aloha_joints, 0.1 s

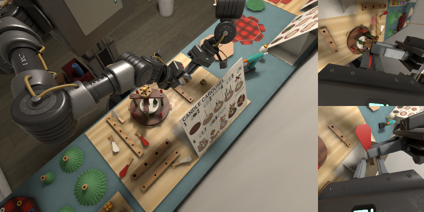R joints 95 21 -107 114 -33 -23 23, 526 33 301, 35 61 -71, 36 61 70, 30. L joints 97 28 -111 93 -37 36 -40, 511 57 302, -28 -65 -71, -35 -61 71, 11. Torso joints 823. Base. Camera 712 -303 877, -31 28 -91, 77 63 -7
[1.692, 0.495, -1.932, 1.628, -0.641, 0.632, -0.696, 0.10, 1.661, 0.367, -1.869, 1.983, -0.582, -0.398, 0.397, 0.27, 0.823, 0.000, 0.000, 0.000]

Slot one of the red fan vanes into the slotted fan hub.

[1.692, 0.495, -1.932, 1.628, -0.641, 0.632, -0.696, 0.00, 1.661, 0.367, -1.869, 1.984, -0.583, -0.397, 0.397, 0.00, 0.823, 0.000, 0.000, 0.000]
